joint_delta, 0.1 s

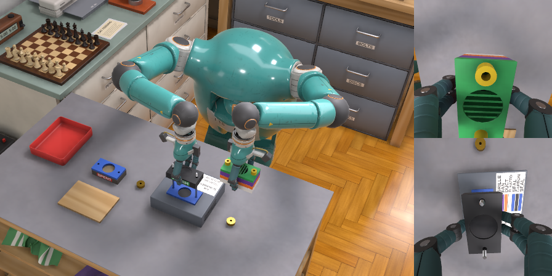R joints 131 43 -77 76 106 -98 -109, 554 -33 142, 0 0 -100, -99 14 0, 48, tips 0 -32 145, 12 33 146, -12 33 147. L joints 135 55 -79 75 109 -104 -137, 566 138 199, 0 1 -100, 99 -14 0, 48, tips 0 33 145, 12 -33 146, -12 -33 146. Torso joints 370. Base. Camera 1637 357 1366, -70 -21 -68, -32 95 3

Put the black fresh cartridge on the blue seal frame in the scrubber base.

R464502495529476531512485t500522494i500482496m500483497 L501500500499500499500485t500477494i500518496m500521495
